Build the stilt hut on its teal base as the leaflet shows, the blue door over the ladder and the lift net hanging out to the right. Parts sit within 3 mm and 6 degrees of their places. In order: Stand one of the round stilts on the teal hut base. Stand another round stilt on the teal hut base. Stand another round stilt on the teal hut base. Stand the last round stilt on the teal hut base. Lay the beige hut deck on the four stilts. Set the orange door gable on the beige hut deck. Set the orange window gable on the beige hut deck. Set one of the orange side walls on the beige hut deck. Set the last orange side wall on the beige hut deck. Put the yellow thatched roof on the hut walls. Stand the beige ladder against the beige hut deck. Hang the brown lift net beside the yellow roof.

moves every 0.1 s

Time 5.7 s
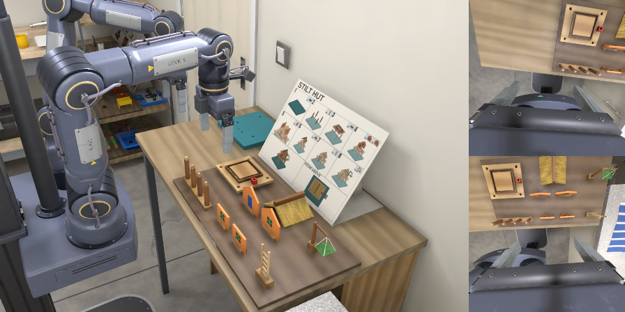C533 R490635478500600500548500412110e429575428 L456643545500600500548500413110e381574565

B500500495
L499499500 B501498485
B502497471
B503495458
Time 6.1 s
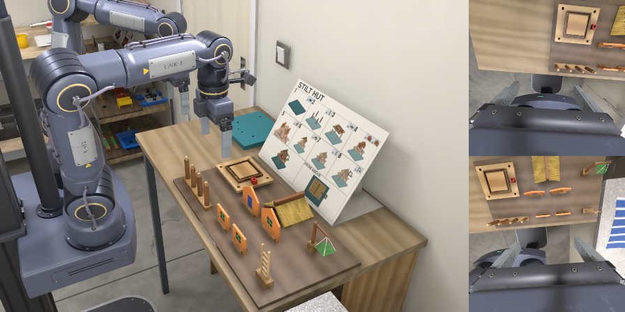C533 R490635470500600500543500410110e427575426 L461643540500600500543500410110e386574565

B504494446
B505493437
B505492429
B506492425
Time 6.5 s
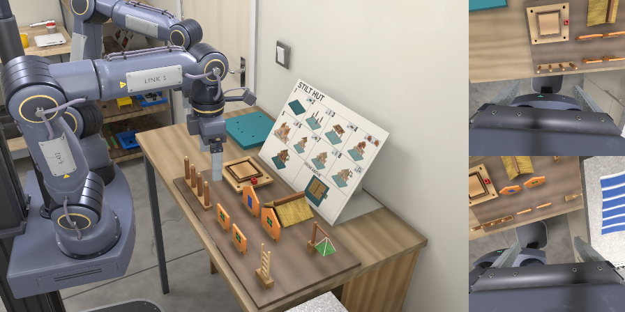C533 R487635448500600500525500403110e417575416 L472643522500600500525500403110e402574561

B506492425
B505492427
B504492431
B504493440
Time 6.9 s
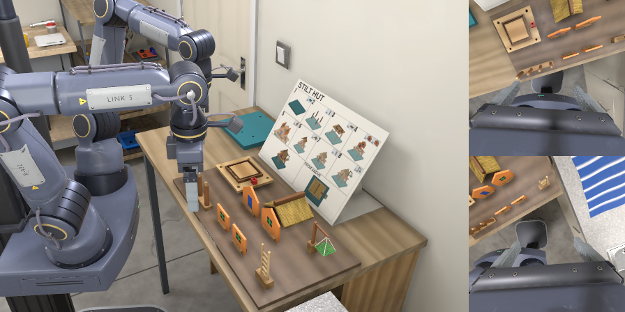C533 R478635422500600500502500400110e401575406 L480643497500600500502500400110e423574550

B504494449
B503496460
B502497475
B501499488
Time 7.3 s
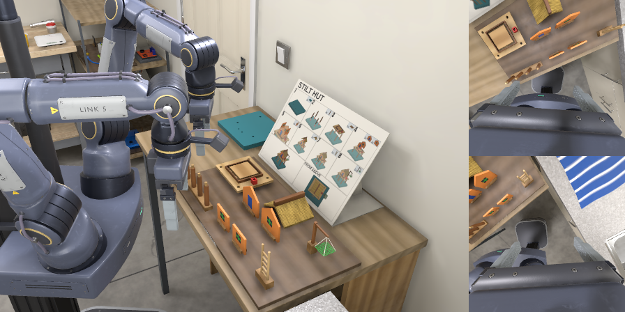C533 R473635413500600500494500400110e396575404 L482643488500600500494500400110e429574546

hold
hold
hold
hold
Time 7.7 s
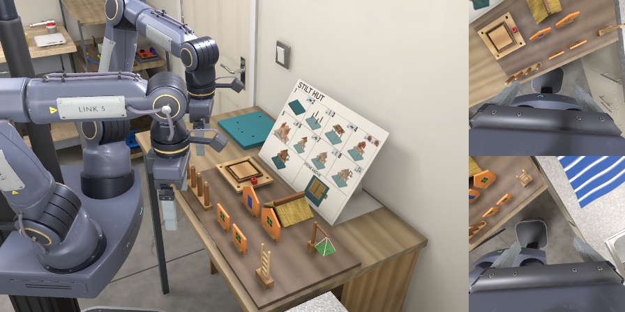C533 R473635413500600500493500400110e395575404 L482643488500600500494500400110e429574546

R496499491500504500500 L498502504501496499460
R493499481500508500500 L496505508501492498460
R487499469500512500500 L494509513502488497460
R483499461500516500500 L493512516503485496500
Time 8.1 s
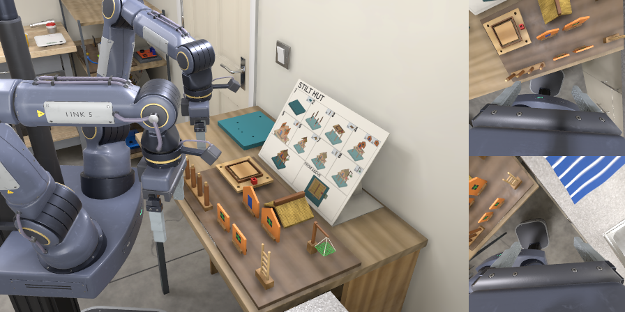C533 R470635403500600500480500402110e392575405 L480646492503600503507503400097e427574547

R479500458500517500500 L493513518504483496460
R477500460499517500500 L493512518504482496460
R474499461499518500500 L493513519504482496466
R473499464500517500500 L492513519504482496500
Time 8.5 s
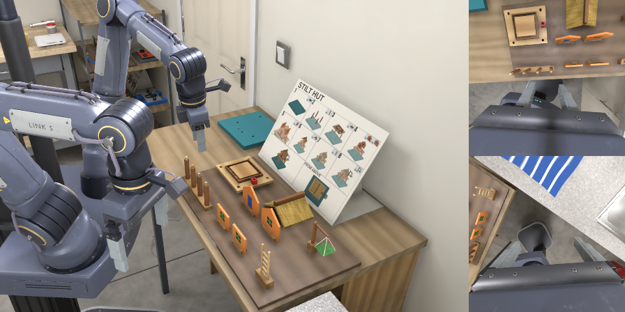C533 R459635384500600501453501412110e385574410 L477653501507599511537507407042e422573550

R476499472500514500500 L492513519503482496500
R481499480499510500500 L492514518503482496500
R490499491499505500500 L492513518504482496500
L492513519504482496500
